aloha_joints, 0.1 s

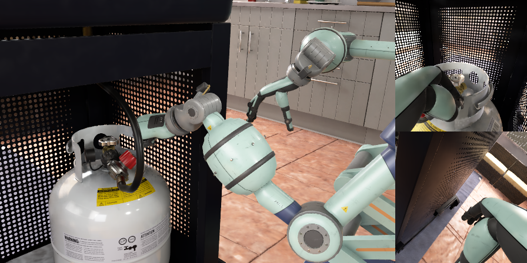R joints 88 18 -88 119 -127 98 -82, 451 27 609, 0 0 -100, 100 0 0, 96, tips 15 -12 123, 21 106 124, 4 106 125, -13 107 122. L joints 27 17 4 105 20 -76 44, 644 298 586, 43 -45 -78, -83 -54 -14, 0, tips 19 -62 114, 14 -73 127, 7 -45 62, -10 -43 56. Torso joints 10. Camera 67 973 922, 52 -79 -32, -83 -55 3
[0.475, 0.297, 0.078, 1.834, 0.343, -1.319, 0.771, 0.00, 0.019, -0.062, 0.114, 0.014, -0.073, 0.127, 0.007, -0.045, 0.062, -0.010, -0.043, 0.056, 1.544, 0.306, -1.534, 2.073, -2.219, 1.719, -1.436, 1.00, 0.015, -0.012, 0.123, 0.021, 0.106, 0.124, 0.004, 0.106, 0.125, -0.013, 0.107, 0.122, 0.010]

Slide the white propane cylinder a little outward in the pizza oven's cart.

[0.455, 0.293, 0.080, 1.872, 0.330, -1.339, 0.787, 0.01, 0.019, -0.071, 0.108, 0.024, -0.022, 0.104, 0.007, -0.045, 0.062, -0.010, -0.042, 0.056, 1.545, 0.307, -1.533, 2.077, -2.219, 1.721, -1.433, 1.00, 0.015, -0.012, 0.123, 0.021, 0.106, 0.124, 0.004, 0.106, 0.125, -0.013, 0.107, 0.122, 0.010]
